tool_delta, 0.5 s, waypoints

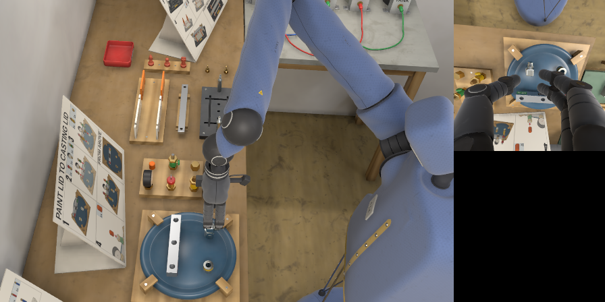R 50 1233 802, 0 100 0, 1 0 -100, 33, tips 0 -29 176, 15 27 178, -15 27 178. Base. Camera 1389, 5 77 64, 100 -7 0

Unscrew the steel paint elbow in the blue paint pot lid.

R502503566500500498503t500499501i500501500m500501500 B500500500
